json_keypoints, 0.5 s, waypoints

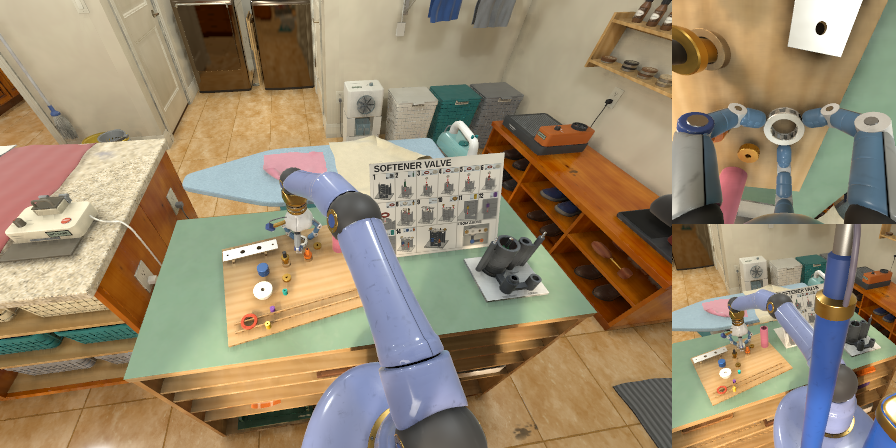R 658 171 13, 0 0 -100, 99 -17 0, 45, tips 0 -30 133, 26 15 133, -26 15 134. Base. Camera 20 140 750, 69 -9 -72, -13 -99 0
{"arm": {"points": [658.6, 171.1, 133.5, 626.1, 176.2, 13.6, 690.0, 165.4, 13.3], "thumb": [0.0, -30.2, 133.1], "index": [26.4, 15.2, 133.5], "middle": [-26.4, 15.4, 133.7]}, "base": [0.0, 0.0, 0.000]}

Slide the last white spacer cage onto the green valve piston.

{"arm": {"points": [659.4, 170.9, 132.9, 630.1, 175.5, 13.0, 687.5, 165.8, 12.8], "thumb": [0.0, -32.8, 133.8], "index": [22.7, 13.8, 132.9], "middle": [-22.0, 12.9, 133.0]}, "base": [0.4, -0.1, 0.001]}
